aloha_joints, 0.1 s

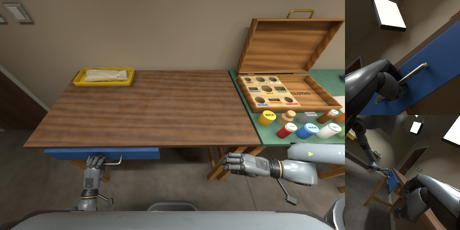R joints 71 99 -128 115 -158 -50 -154, 285 -237 846, 16 53 -83, 23 80 56, 34, tips 17 21 124, 26 72 124, 6 72 124, -15 72 121. L joints -38 -1 23 94 151 -54 -138, 357 343 759, 92 2 -40, -40 -2 -92, 0, tips 15 -41 122, 24 -49 122, 6 -48 122, -13 -54 119. Torso joints 667. Base. Head 0 52. Camera 123 1 1415, 62 0 -79, 0 -100 0
[-0.662, -0.024, 0.398, 1.646, 2.638, -0.951, -2.416, 0.00, 0.015, -0.041, 0.122, 0.024, -0.049, 0.122, 0.006, -0.048, 0.122, -0.013, -0.054, 0.119, 1.244, 1.735, -2.236, 2.005, -2.765, -0.869, -2.686, 0.36, 0.017, 0.021, 0.124, 0.026, 0.072, 0.124, 0.006, 0.072, 0.124, -0.015, 0.072, 0.121, 0.667, 0.000, 0.000, 0.000, 0.002, 0.907]

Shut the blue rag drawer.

[-0.635, -0.010, 0.383, 1.651, 2.635, -0.908, -2.416, 0.00, 0.021, -0.064, 0.111, 0.023, -0.040, 0.118, 0.006, -0.046, 0.121, -0.014, -0.054, 0.120, 1.242, 1.729, -2.235, 1.998, -2.762, -0.872, -2.687, 0.36, 0.017, 0.021, 0.123, 0.026, 0.072, 0.124, 0.006, 0.072, 0.124, -0.015, 0.072, 0.121, 0.667, 0.000, 0.000, 0.000, 0.004, 0.906]
